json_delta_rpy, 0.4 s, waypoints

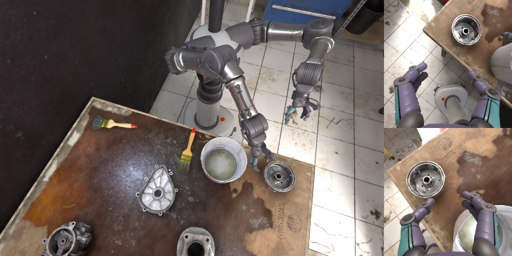R 510 -88 136, 57 8 -82, 17 -99 2, 39, tips 0 -25 96, 8 25 97, -8 25 97. L 432 93 183, 45 -14 -88, -16 -98 7, 58, tips 0 35 96, 8 -35 97, -8 -34 97. Camera 556 -371 796, -38 17 -91, 44 90 -1

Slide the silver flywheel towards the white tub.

{"right": {"position": {"x": 32.3, "y": 59.4, "z": -50.6}, "rotation": {"roll": 1.8, "pitch": -3.9, "yaw": 6.5}, "grip": 0.47, "thumb": {"thumb_x": 0.0, "thumb_y": 0.6, "thumb_z": 0.0}, "index": {"index_x": 0.0, "index_y": 0.3, "index_z": 0.0}, "middle": {"middle_x": 0.0, "middle_y": 0.3, "middle_z": 0.0}}, "left": {"position": {"x": -1.3, "y": 54.4, "z": 9.7}, "rotation": {"roll": 4.9, "pitch": 5.1, "yaw": 4.2}, "grip": 0.71, "thumb": {"thumb_x": 0.0, "thumb_y": 0.2, "thumb_z": 0.0}, "index": {"index_x": 0.0, "index_y": -0.1, "index_z": -0.2}, "middle": {"middle_x": 0.0, "middle_y": -0.3, "middle_z": 0.0}}}
